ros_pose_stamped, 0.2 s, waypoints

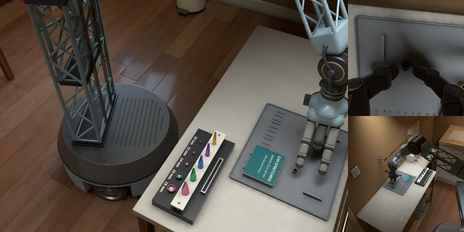R 767 -436 44, 11 -4 -99, -36 -93 0, 23, tips 0 -24 176, 30 121 160, 0 22 178, -30 125 157. Base. Camera 406 -1126 881, -7 66 -75, 100 10 0
pose: {position: {x: 0.7667, y: -0.4356, z: 0.0438}, orientation: {x: 0.982, y: -0.182, z: 0.056, w: 0.010}}
gripper: {position: 0.0231}
thumb: {thumb_x: 0.0000, thumb_y: -0.0242, thumb_z: 0.1758}
index: {index_x: 0.0303, index_y: 0.1215, index_z: 0.1599}
middle: {middle_x: 0.0000, middle_y: 0.0222, middle_z: 0.1783}
ring: {ring_x: -0.0303, ring_y: 0.1245, ring_z: 0.1568}
base: {forward: 0.0000, left: 0.0000, turn_left: 0.000}

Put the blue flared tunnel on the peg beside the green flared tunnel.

pose: {position: {x: 0.7670, y: -0.4356, z: 0.0385}, orientation: {x: 0.982, y: -0.182, z: 0.057, w: 0.011}}
gripper: {position: 0.0238}
thumb: {thumb_x: 0.0000, thumb_y: -0.0245, thumb_z: 0.1757}
index: {index_x: 0.0303, index_y: 0.1253, index_z: 0.1561}
middle: {middle_x: 0.0000, middle_y: 0.0223, middle_z: 0.1782}
ring: {ring_x: -0.0303, ring_y: 0.1244, ring_z: 0.1570}
base: {forward: 0.0002, left: 0.0000, turn_left: 0.000}
